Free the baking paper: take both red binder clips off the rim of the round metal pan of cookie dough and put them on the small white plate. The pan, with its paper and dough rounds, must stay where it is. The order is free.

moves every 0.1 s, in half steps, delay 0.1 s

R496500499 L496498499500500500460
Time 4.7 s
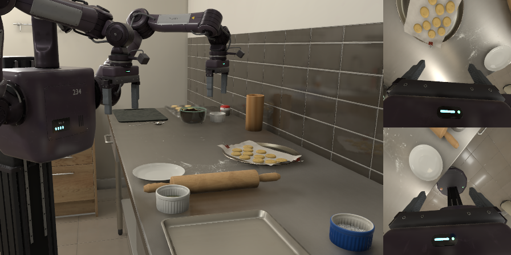C512 R450545518500600500451500413110e387469467 L526543597500600500451500413110e452477614

R494500488500504500500 L500502497498500499460
R492500470500510497500 L505506496496500495460
R488502445498520496500 L511516491493500490500e495510524
R483506421496528495500 L518524486488500486500e495518538
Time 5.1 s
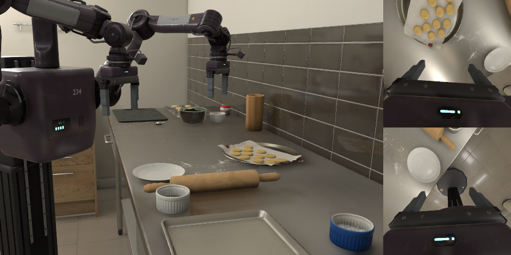C512 R450546514501600500446500416110e386469465 L527544596502600498451499413104e452478615

R479506406496532492500 L526534482484498481460
R479506403496534492500 L534542477480500476460
R479506403495536494500e470522446 L536548477479500475466
R480506401495536494500e473524448 L539552477476498472500
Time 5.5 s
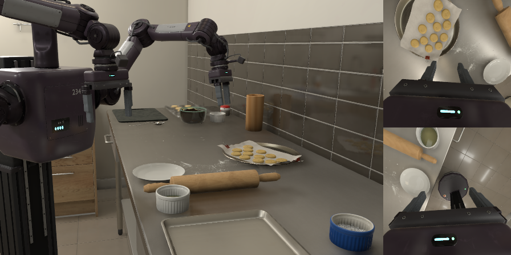C512 R446547496505600497429501429110e377471455 L533551593514598487451496413053e451485628

R481508400495534494500 L539554474477498471500
R480506401495536494500 L538552475477500471500e506600566
R478506400495536494500 L536552477477500471500e505608558
R479506403495534494500 L535554476477500471500e495592544
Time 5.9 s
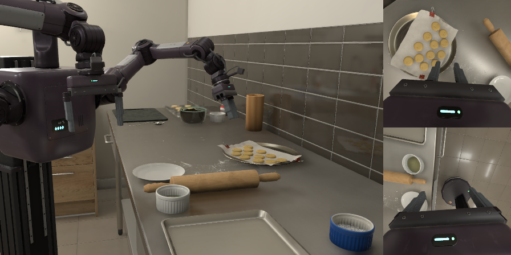C512 R442549472509599491411504454110e368476444 L543565587537587468450490414034e451504643

R481506417496528495500 L533550475480498473500
R486504438496522495500 L534544477483496475500
R491502464497514498500 L536540481492494477500
R495500486 L539534484502492480500
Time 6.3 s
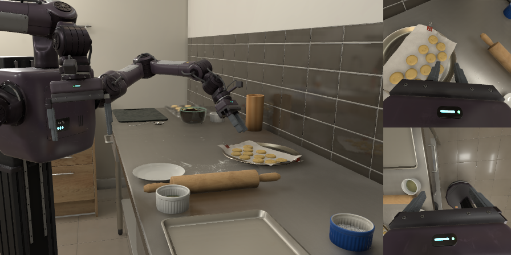C512 R439550456510599487404507472110e361480438 L552576581553574458449488415034e450519650

L545524483513490485500
L548514485521486488500
R498498499 L547510490526484492500e578644458
L545508488529482494500
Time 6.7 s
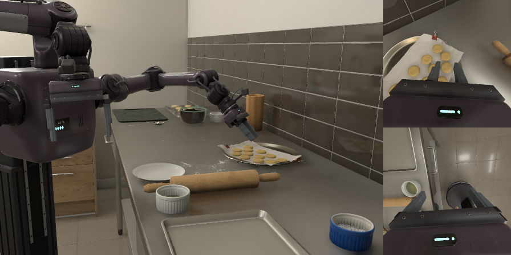C512 R439550455510599487404506473110e361481438 L562581578564571471456502410034e460533648

L546502481532482494500
L546502481533482492500
R496500499 L547502482533482492500
L546502484535482493500
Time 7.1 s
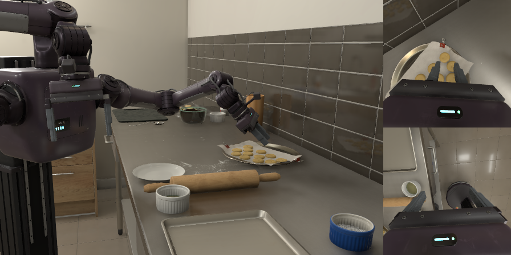C512 R439550455510599487404506473110e361480438 L573582574570571496469525408034e476556632

L546502484535482493500
L546502484533482492500
L546504484532482494500
L545506486532482494500
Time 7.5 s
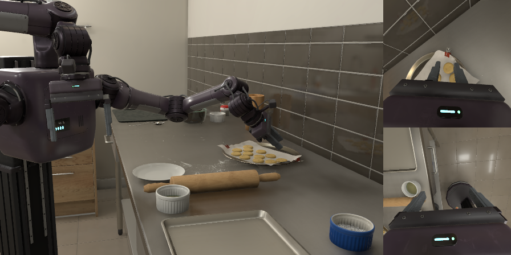C512 R439550455510599487404506473110e361480438 L583583570572567519481546413034e487559613

L542508486530482492500
L537514490530482492500
L530516492527484493500
L524516495522488494500
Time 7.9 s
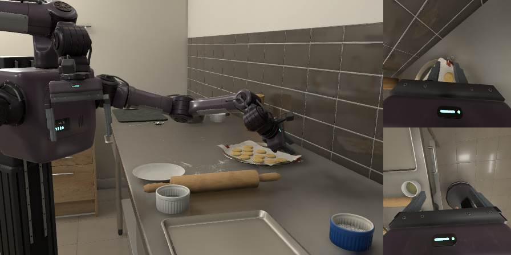C512 R439550455510599487404506473110e361480438 L594586566570555545496567426034e492556599

L516514499516492495500
L508512503511494495500
L502508504
hold
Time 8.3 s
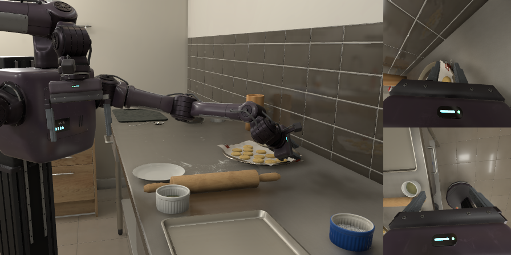C512 R439550455510599487404506473110e361480438 L598589565569547555502575434034e494554590

hold
hold
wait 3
R496498499 L494496501
hold
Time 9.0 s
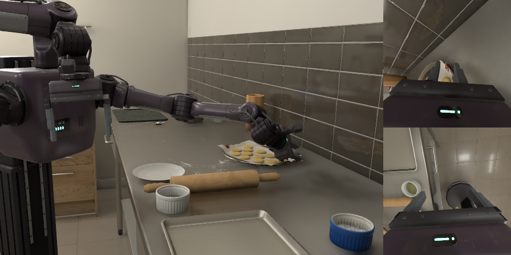C512 R439550455510599487404506473110e361480438 L598590565569547555502575434034e494554590

hold
hold
L500500503
L506504505502500501500
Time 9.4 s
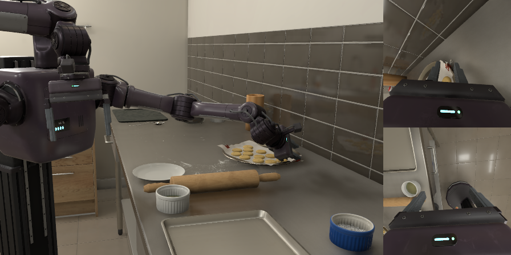C512 R439550455510599487404506473110e361480438 L598590565569547555502575433034e494554591

L513508507
L514512508
L515514511
L516512512
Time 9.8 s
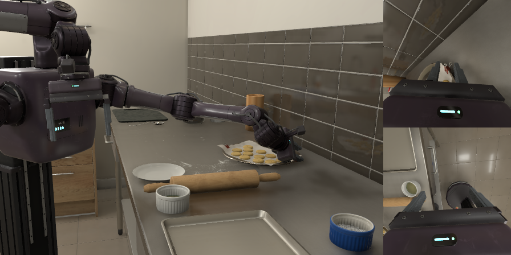C512 R439550455510599487404506473110e361480438 L601592567569547555502575434034e494553589

L516512512
L515510511
L512506511
L506502512
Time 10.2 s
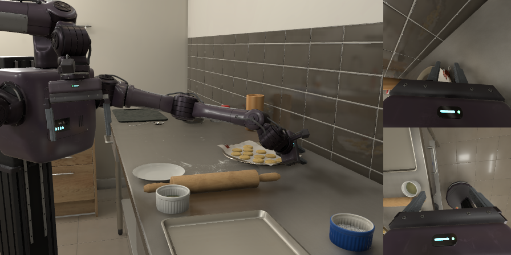C512 R439550455510599487404506473110e361480438 L605595569569547555502575434034e494553586

L498500513
L495500514
L496498509
L496498505500500500490
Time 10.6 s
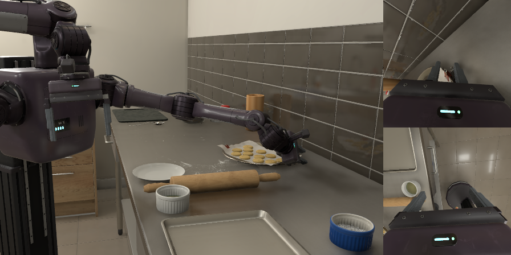C512 R439550455510599487404506473110e361480438 L606596572569547555502575434034e494553587

L496502499
L496506495500500500466
hold
L496504495
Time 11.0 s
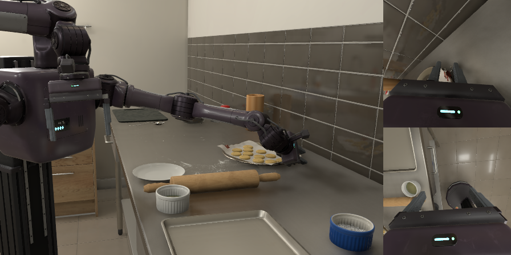C512 R439550455510599487404506473110e361480438 L606597572569547555502575434024e494553587

L497498500
hold
hold
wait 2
L494496498
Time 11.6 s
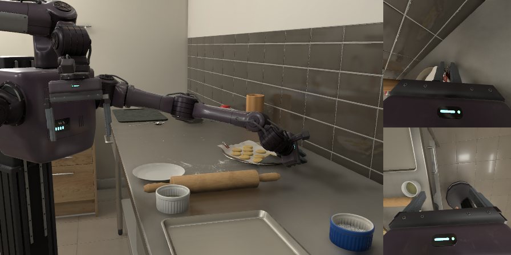C512 R439550455510599487404506473110e361480438 L606597572569547555501575434014e494553587

hold
hold
hold
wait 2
L496496499494506505500
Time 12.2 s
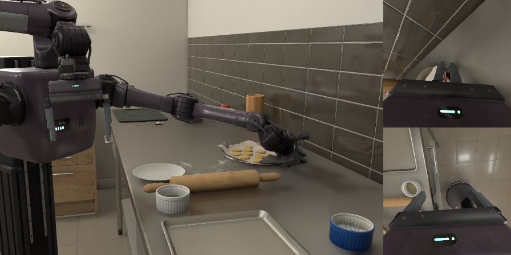C512 R439550455510599487404506473110e361480438 L606597571569547555501575434014e494553587

L496496499487510511500
L498494499486510512500
L502492494489510509500
L508488489494506505500
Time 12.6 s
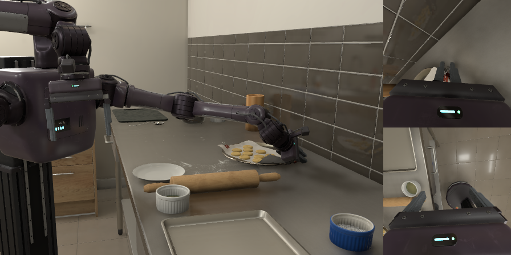C512 R439550455510599487404506473110e360480438 L606597571568557546491569428013e494553590

L511488485
R497500498 L511488485
L508490489
L504492495
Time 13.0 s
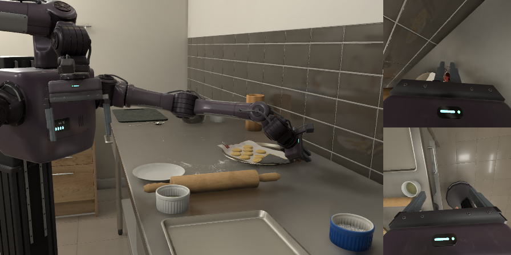C512 R439550455510599487404506473110e361480438 L610595568568559544489567427013e495551585

hold
hold
L496498499
hold
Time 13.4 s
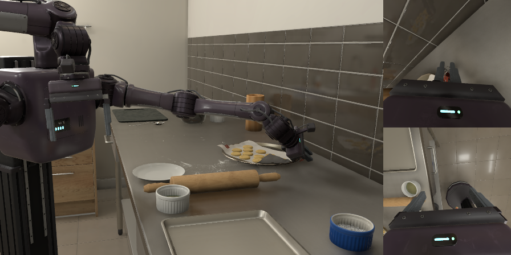C512 R439550455510599487404506473110e360481438 L610595568568558544489567427013e495550584

hold
hold
hold
hold
L491482496497500500500
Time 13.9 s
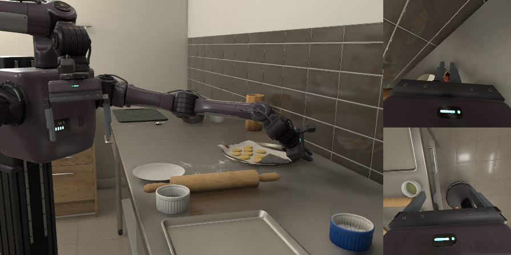C512 R439550455510599487404506473110e360481438 L610595568568558544489567427013e495550583

L483468490496502502500e504486505
L460458481491508509500e503488527
L437456471486514512500e499500546
L420466467481518516500e496510546
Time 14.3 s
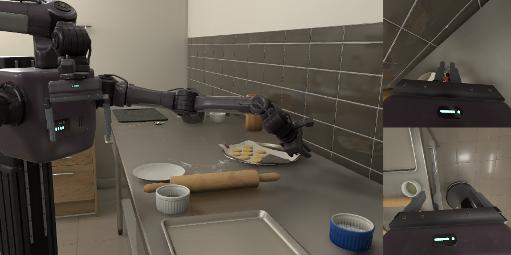C512 R439550455510599487404506473110e360481438 L606589565568562539485564425013e495548588

L415478468480520518500e493514534
L433488476485514514500
L455496484490508510500
L465500487491508509500
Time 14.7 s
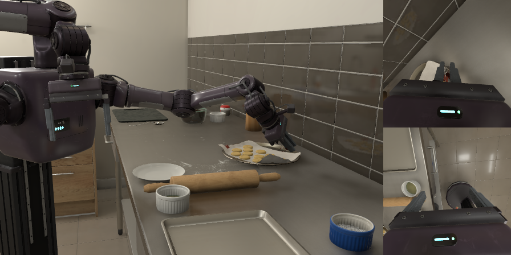C512 R439550455510599487404506473110e360481438 L592584559566572523470553421013e494551597

L467498488493508507500
L466490485494508505500e501482513
L463492483491508506500e502446528
L438494480487512511500e496432549
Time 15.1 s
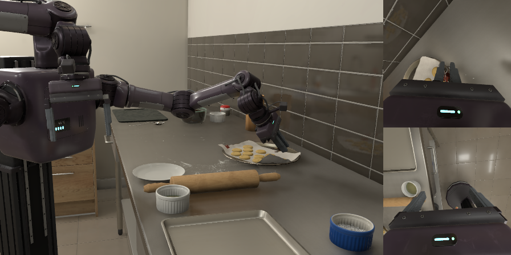C512 R439550455510599487404506473110e361480438 L584583555563577514462546420013e493551600

L413498474483518517500e488440558
L401496470479520519500e480460555
L400496467478522521500e481470550
Re506502499 L400498464478522521500e478474548
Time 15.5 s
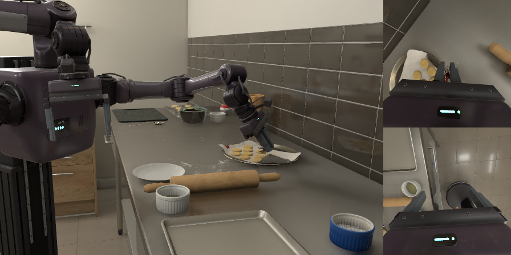C512 R439550455510599487404506473110e361480438 L567582550556583497449532420013e490539613

L401496463479522519500e475476544
L401494463479524519500e475482541
L400494464477524518500
L400494464477522518500
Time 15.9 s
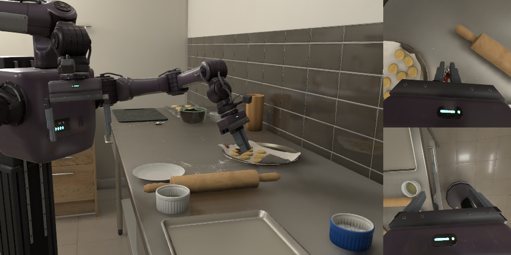C512 R439550455510599487404506473110e361481438 L548582543543587478435513426013e484534624

L400494464477522518500
L401494463477524518500
L400494464477524518500
L400494464477522518500
